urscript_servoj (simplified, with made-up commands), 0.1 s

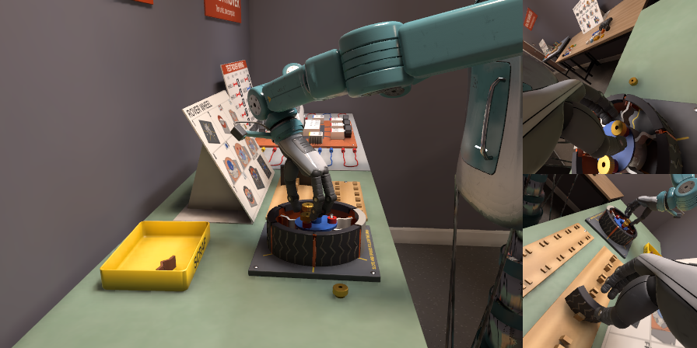R joints 51 46 -34 64 92 -91 -86, 494 -358 93, 0 0 -100, 1 100 0, 24, tips 15 27 125, 24 66 125, 7 66 125. L joints 84 -1 -101 53 98 -109 -162, 450 77 86, 0 -1 -100, 79 -61 0, 32, tips 15 -23 124, 24 -70 125, 6 -70 125. Torso joints 341. Base. Camera 421 888 387, 13 -95 -27, -99 -13 -2
right: servoj([0.8825, 0.8031, -0.5847, 1.1118, 1.6042, -1.5962, -1.5096])
right: rq_move(192)
right: set_thumb([0.015, 0.027, 0.125])
right: set_index([0.024, 0.066, 0.125])
right: set_middle([0.007, 0.066, 0.125])
left: servoj([1.4586, -0.0163, -1.7654, 0.9226, 1.7174, -1.9034, -2.8262])
left: rq_move(169)
left: set_thumb([0.015, -0.023, 0.124])
left: set_index([0.024, -0.070, 0.125])
left: set_middle([0.006, -0.070, 0.125])
set_torso([0.341])
set_base([0.000, 0.000, 0.0000])

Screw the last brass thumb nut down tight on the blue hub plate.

right: servoj([0.8826, 0.8029, -0.5851, 1.1137, 1.6036, -1.5960, -1.5074])
right: set_thumb([0.015, 0.028, 0.125])
right: set_index([0.023, 0.067, 0.125])
left: servoj([1.4580, 0.0920, -1.6838, 1.0015, 1.8004, -1.8962, -2.5864])
left: rq_move(170)
set_base([0.000, 0.000, -0.0004])
